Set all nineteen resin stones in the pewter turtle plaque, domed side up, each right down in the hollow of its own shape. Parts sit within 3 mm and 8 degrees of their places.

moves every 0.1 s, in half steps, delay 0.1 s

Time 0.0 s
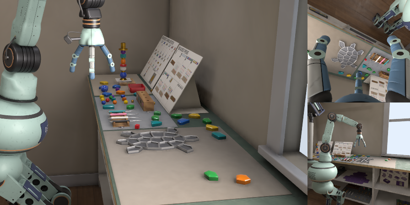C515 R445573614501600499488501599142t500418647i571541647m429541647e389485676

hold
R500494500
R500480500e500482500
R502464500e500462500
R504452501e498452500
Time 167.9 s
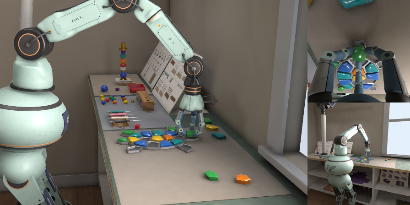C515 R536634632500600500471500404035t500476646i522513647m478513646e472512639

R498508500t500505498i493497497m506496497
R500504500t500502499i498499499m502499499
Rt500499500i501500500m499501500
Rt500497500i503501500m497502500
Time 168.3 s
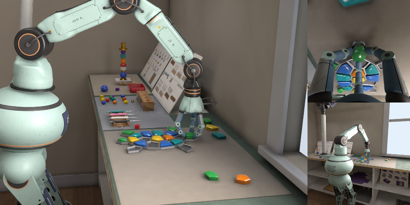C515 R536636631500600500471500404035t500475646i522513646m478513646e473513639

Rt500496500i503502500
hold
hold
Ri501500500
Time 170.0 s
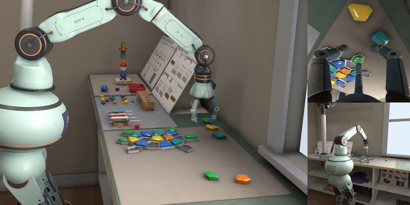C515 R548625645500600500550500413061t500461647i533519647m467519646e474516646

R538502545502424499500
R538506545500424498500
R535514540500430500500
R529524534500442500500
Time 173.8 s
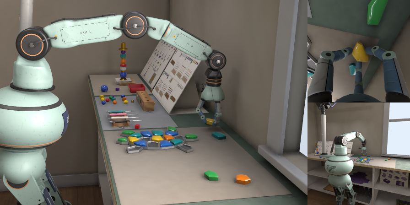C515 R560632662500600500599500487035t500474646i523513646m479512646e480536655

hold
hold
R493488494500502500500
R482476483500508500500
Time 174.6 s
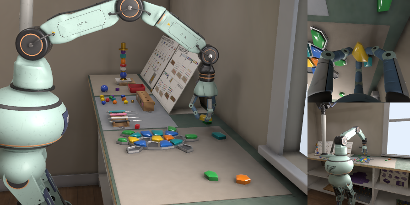C515 R549625652500600500595500467035t500474646i523513646m479512646e476520650

R410506416500548502500
R413514420500546502500
R426526432500540502500
R443534447500532502500
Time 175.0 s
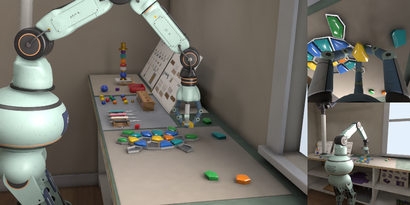C515 R531627634501600500578500437035t500474646i523513646m479512646e468505641

R467530469500518502500
R488518489
R497508497
R500504500500500500500
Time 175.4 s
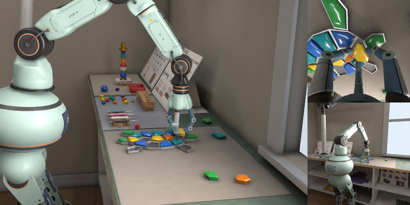C515 R525632628500600500570500428035t500474646i523513646m479512646e468504637

hold
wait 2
R500502502
R499504504
R499504504
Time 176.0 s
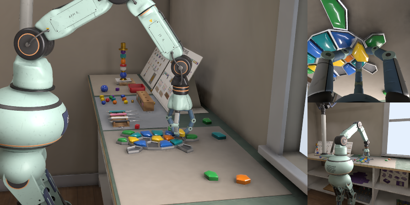C515 R525633628500600500570500428035t500474646i523513646m479512646e468505637

R500504502
R500506500
R500506500t500504499i495496498m506497498
Rt500502499i498499499m502499499
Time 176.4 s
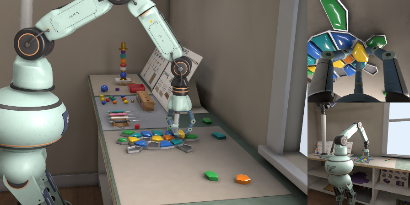C515 R524634629500600500570500428035t500474646i523513646m479512646e468505637

Rt500499500i501501500m499501500
Rt500497500i503502500m497502500
Rt500497500
hold
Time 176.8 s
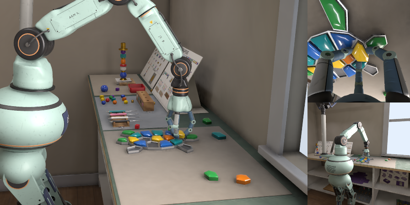C515 R524634629500600500570500428039t500473646i525514646m477513646e468506637

Ri500499500
Ri499500500
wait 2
R503486503
R508472510500498500500
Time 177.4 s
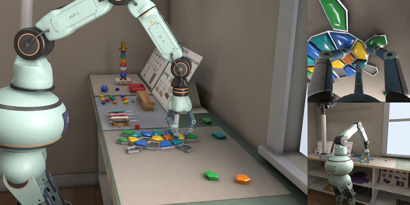C515 R524634629500600500570500428042t500471646i525515646m476514646e468505637

R519458532500490500500t500499500i501500500m498501500
R533454556500482500500t500494500i506503500m493504500
R548468578500474500500t500489500i510505500m489506500
R555490592500470500500
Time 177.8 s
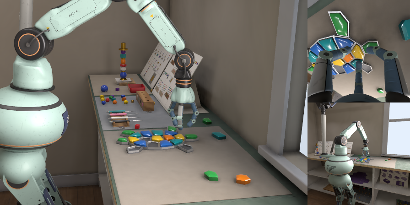C515 R529626636500600500575500434045t500469646i526515646m474515646e467502641

R558500597500468500500t500493500
R560500599500468500500
R560500599500468500500
R563502602502468500500
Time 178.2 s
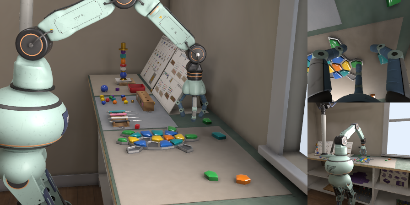C515 R541625656500600500588500453065t500459646i535520646m465520646e471510652

R562508600502468499500
R557514593500470498500
R547522576500474498500
R535528556502482499500
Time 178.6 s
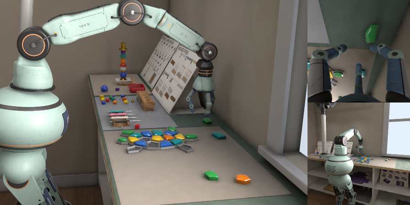C515 R554626678499600500597500475066t500459646i535520646m465520646e476527663

R521520530502490499500
R509512513
hold
R500502500
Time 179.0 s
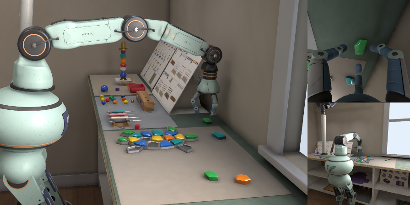C515 R559630686500600500599500484066t500459646i535520646m465520646e479541667

R500502498
hold
hold
hold
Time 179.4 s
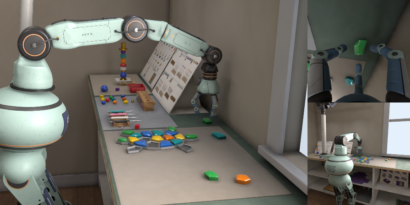C515 R559631686500600500599500484066t500459646i535520646m465520646e479541666

R500500502500494500500t500504500i496498500m504498500
R500500502500486500500
R499500504500466500500t500504500
R499500506500446500500t500501500i499499500
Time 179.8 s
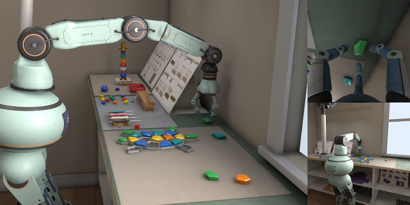C515 R559631686500600500600500492059t500462646i532519646m468519646e479541667

R500502510500432500500t500505499i494497499m506497499
R500506510500426500500t500501500i499499500m501499500
R498512510500428500500t500505499i495497499m505497499
R500512508500438500500t500499501i502501501m498501501
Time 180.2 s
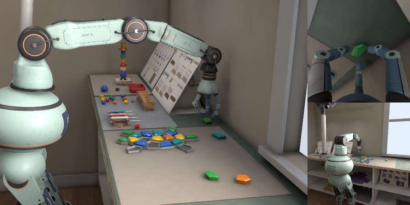C515 R559632688500600500591500542052t500465646i529517646m471517646e479542668

R500510506500458500500
R499508504500478500500t500499501i501501501m499501501
R498518501t500503499i496498499m505497499
R500526500500498500500t500503500i498499500m502499500
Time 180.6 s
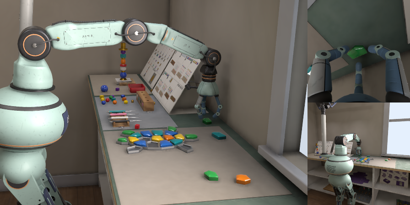C515 R559634689500600500576500565054t500465647i530517646m470517647e479544668

R500526500t500503499i496498499m504497499
R502518500t500503501i498498501m503498501
R500510500t500509500i492496500
Ri497498501m503498501
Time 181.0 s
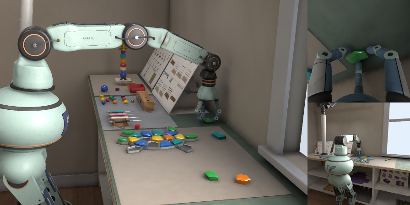C515 R559639689500600500576500565045t500469646i526515646m474515646e479548669

Rt500505500i496498500m504498500
Ri499499500m503499499
Rt500502499i495497498m505497498
Rt500506497i492495496m509495496
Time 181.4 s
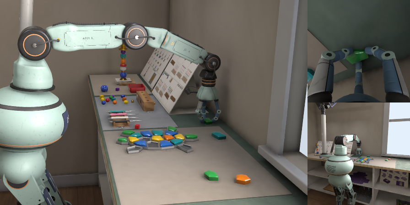C515 R559639689500600500576500565037t500475647i523513647m476514647e479548669

Rm508495497
R500498500t500505498i494497498m507496498
R500492500t500504499i496498499m505496498
R500486500
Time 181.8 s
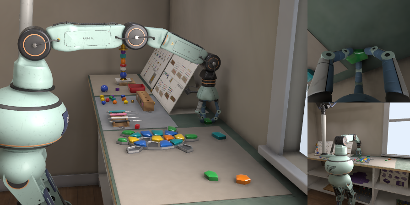C515 R559639689500600500576500565034t500476646i521512646m477513646e479548669

R500476500m505496498
R500470500
R500472500
R500480500
